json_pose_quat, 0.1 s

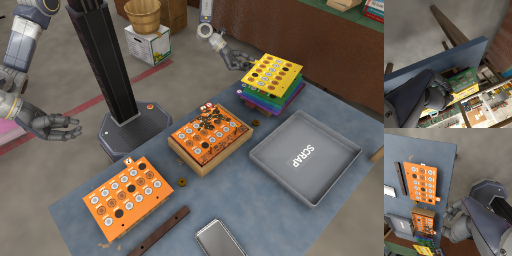R 536 -352 213, 48 85 -20, -10 -18 -98, 19, tips 15 30 124, 24 64 125, 6 64 125, -10 40 66, -22 40 59. L 592 365 102, 92 34 19, -21 2 98, 0, tips 14 -39 124, 22 -52 124, 7 -53 125, -10 -43 56, -22 -42 51. Base. Camera 1068 -374 727, -48 40 -79, 66 75 -2
{"right": {"position": [0.536, -0.352, 0.213], "rotation": [0.610, -0.750, 0.199, -0.162], "gripper": 0.019, "thumb": [0.015, 0.030, 0.124], "index": [0.024, 0.064, 0.125], "middle": [0.006, 0.064, 0.125], "ring": [-0.010, 0.040, 0.066], "little": [-0.022, 0.040, 0.059]}, "left": {"position": [0.592, 0.365, 0.102], "rotation": [0.468, 0.342, 0.538, 0.612], "gripper": 0.000, "thumb": [0.014, -0.039, 0.124], "index": [0.022, -0.052, 0.124], "middle": [0.007, -0.053, 0.125], "ring": [-0.010, -0.043, 0.056], "little": [-0.022, -0.042, 0.051]}, "base": [0.000, 0.000, 0.000]}

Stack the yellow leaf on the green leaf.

{"right": {"thumb": [0.015, 0.029, 0.124], "index": [0.024, 0.065, 0.125], "middle": [0.007, 0.064, 0.125]}, "left": {"position": [0.592, 0.390, 0.087], "rotation": [0.456, 0.351, 0.549, 0.607], "thumb": [0.022, -0.083, 0.095], "index": [0.019, -0.033, 0.114], "middle": [0.004, -0.028, 0.109], "ring": [-0.011, -0.043, 0.056], "little": [-0.021, -0.041, 0.051]}}
